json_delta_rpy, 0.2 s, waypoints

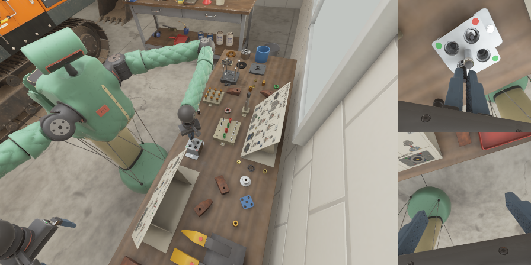R 507 -580 359, 0 0 -100, 0 -100 0, 110. L 629 69 115, 0 0 -100, -67 -74 0, 6. Base. Camera 968 -386 984, -30 48 -83, 90 42 -8

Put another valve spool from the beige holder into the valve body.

{"right": {"position": {"x": 0.2, "y": 0.2, "z": -0.1}, "rotation": {"roll": -0.1, "pitch": -0.1, "yaw": 0.0}}, "left": {"position": {"x": 0.6, "y": 0.4, "z": -17.4}, "rotation": {"roll": 0.0, "pitch": -0.1, "yaw": 0.0}, "grip": 0.00}}
